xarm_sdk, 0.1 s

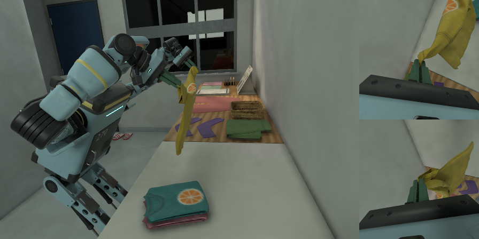R 543 -209 432, 68 42 -60, -71 18 -68, 3. L 542 228 432, 68 -43 -60, -71 -17 -68, 4. Base. Camera 724 -956 556, -22 92 -31, 97 21 -7
right.set_servo_cartesian([542.6, -209.3, 432.4, -131.7, 24.8, -78.7])
right.set_gripper_position(20)
left.set_servo_cartesian([541.7, 228.2, 431.6, -131.2, -25.0, -102.1])
left.set_gripper_position(28)
base.move(0.0, 0.0, 0.0)

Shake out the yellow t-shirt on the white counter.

right.set_servo_cartesian([542.7, -209.3, 432.6, -131.7, 24.8, -78.7])
left.set_servo_cartesian([541.8, 228.4, 431.9, -131.1, -25.0, -102.0])
left.set_gripper_position(7)
base.move(-0.2, -0.1, 0.0)
